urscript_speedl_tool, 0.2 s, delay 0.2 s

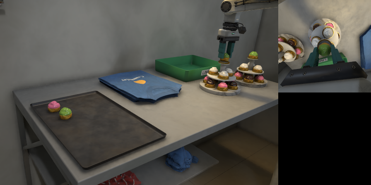R 429 235 1165, 0 100 0, -89 0 -46, 41. Base. Camera 410, 2 36 93, 100 -5 0

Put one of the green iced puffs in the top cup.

speedl(in_tool([0.001, 0.000, 0.025, 0.00, 0.00, 0.00]), a=5)
rq_move(150)
set_base([0.000, 0.000, 0.00])
